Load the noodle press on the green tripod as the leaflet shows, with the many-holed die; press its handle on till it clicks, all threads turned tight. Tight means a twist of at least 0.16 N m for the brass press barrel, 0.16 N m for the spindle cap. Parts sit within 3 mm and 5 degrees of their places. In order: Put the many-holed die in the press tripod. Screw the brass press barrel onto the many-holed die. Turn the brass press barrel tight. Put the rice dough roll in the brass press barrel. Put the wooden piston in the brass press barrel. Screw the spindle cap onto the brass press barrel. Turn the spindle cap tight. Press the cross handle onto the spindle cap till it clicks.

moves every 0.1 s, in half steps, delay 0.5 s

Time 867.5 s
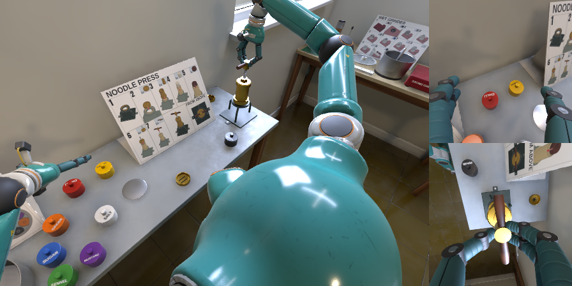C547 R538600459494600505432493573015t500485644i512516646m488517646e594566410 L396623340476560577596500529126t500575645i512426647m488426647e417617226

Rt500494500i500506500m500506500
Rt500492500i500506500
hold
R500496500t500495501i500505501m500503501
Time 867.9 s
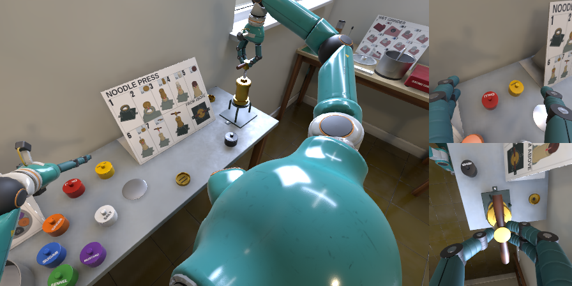C547 R537599459494600505433493574020t500482645i512517646m488519646e594566410 L396623340476560577596500529126t500575645i512426647m488426647e417617226

R497478497t500489501i500512501m500511501
R492456492499502502500t500483500i500518500m500517500
R477448477502514509500t500485500i500515500
R463452463503526519500
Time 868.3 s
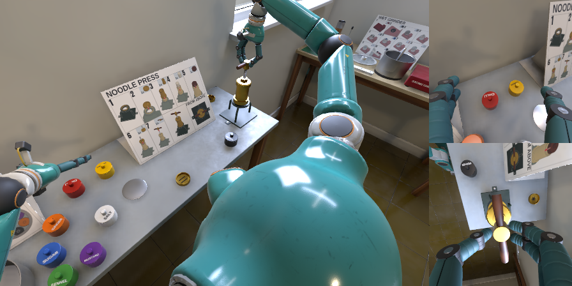C547 R537599459494600505433492574030t500476645i512523646m488524646e594566410 L396624340477560577596500529126t500575645i512426647m488426647e417617226

R449468446502536532500
R435484434499544539500m500502500
R429496426494546542500
R426502423490546543500
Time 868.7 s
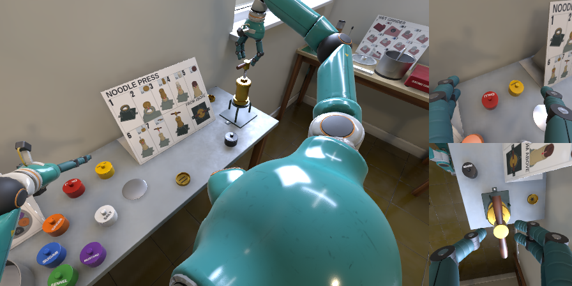C547 R537594458494600505433492574051t500465646i512533647m488533647e592564410 L396624340477560577596500529126t500575645i512426647m488426647e417617227

R425506425488546544500e538496484
R425506425485544546500e533494484
R426506423483540545500
R427508426481538545500
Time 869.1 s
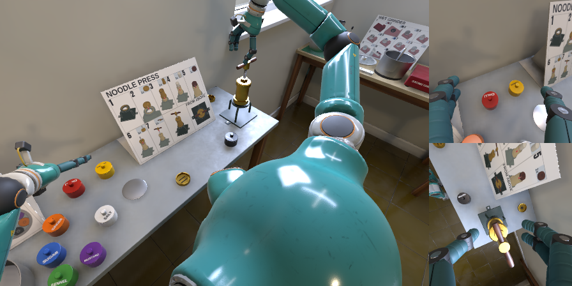C547 R525587448476596510457480588069t500456646i512542647m488542646e598563408 L396624340477560577596500529126t500575645i512426647m488426647e417617226

R437512437480532540500
R450518449482524534500
R468524466487516523500
R485526481493506510500
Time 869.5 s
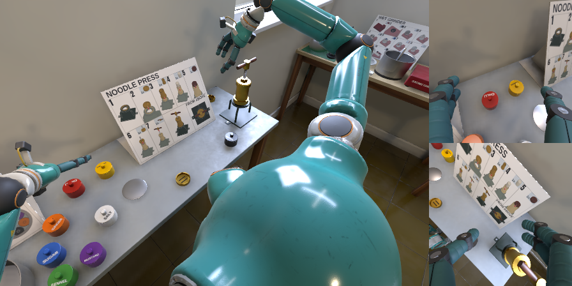C547 R509587432451586516497480598069t500456646i512542647m488543647e605563405 L396624340477560577596500529126t500575645i512426647m488426647e417617227

R494518492497502503500
R498508499499500502500
R500502500
hold
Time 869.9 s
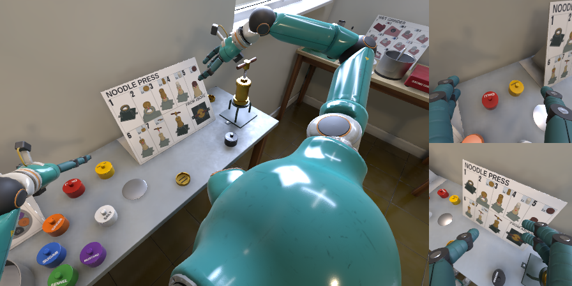C547 R495589418433571520525496597070t500456646i512542647m488543647e607564404 L396624340477560577596500529126t500575645i512426647m488426647e417617227

hold
hold
hold
hold
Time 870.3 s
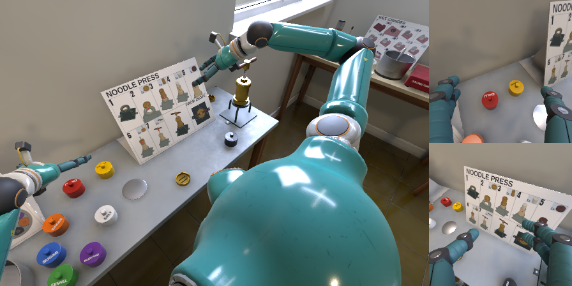C547 R492593416430568521528500596070t500456646i512542647m488543647e607565404 L396624340477560577596500529126t500575645i512426647m488426647e417617227

hold
hold
hold
hold
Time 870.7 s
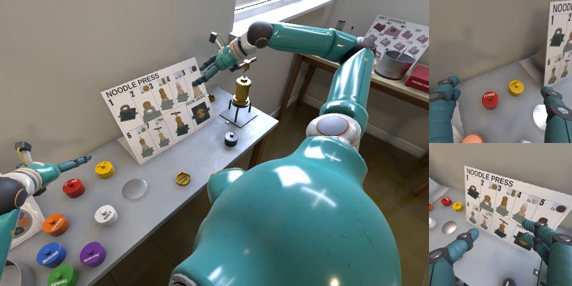C547 R492593416430568520528500596070t500456646i512542647m488543647e607565404 L396624340477560577596500529126t500575645i512426647m488426647e417617227

hold
hold
hold
hold
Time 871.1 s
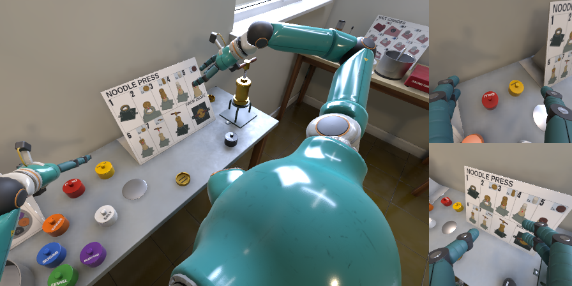C547 R492593416430568520528500596070t500456646i512542647m488543647e607565404 L396624340477560577596500529126t500575645i512426647m488426647e417617227

done
